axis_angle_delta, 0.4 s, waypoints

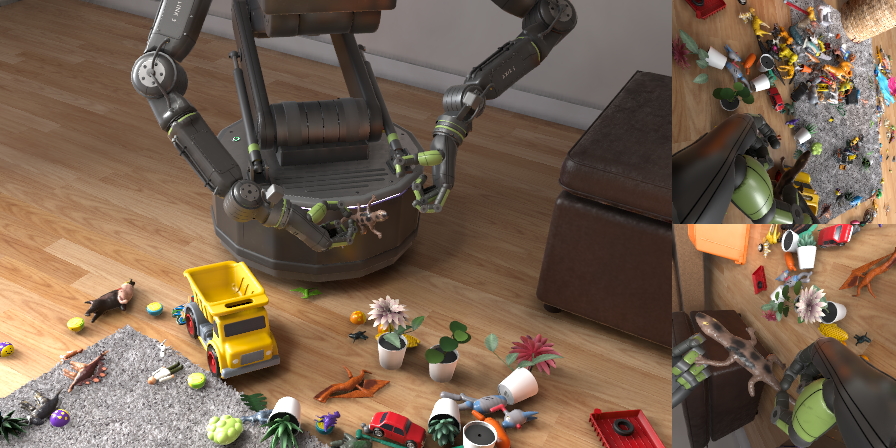R 383 -11 285, -30 95 9, 62 26 -74, 0, tips 18 36 107, 19 52 109, 7 44 65, -10 43 58, -22 41 53. L 454 61 379, 17 -94 -30, -63 -34 70, 31, tips 16 -15 107, 16 -78 107, 6 -44 74, -10 -40 66, -21 -39 60. Camera 1688 -387 1119, -82 21 -53, 23 97 3

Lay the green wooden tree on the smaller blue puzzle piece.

right position: 0.4 0.9 1.6; rotation: 0.80 0.52 -0.31 6.2; thumb: 0.0 0.2 -0.1; index: 0.1 -0.5 -0.3; middle: 0.0 0.0 0.1; ring: 0.0 -0.1 0.0; little: 0.0 0.0 0.0
left position: 0.2 -0.9 -0.2; rotation: -0.59 0.45 0.67 1.6; gripper: 3.1; thumb: 0.0 0.1 0.0; index: 0.0 0.0 0.0; middle: 0.0 0.0 -0.1; ring: 0.0 0.0 0.0; little: 0.0 0.0 0.0
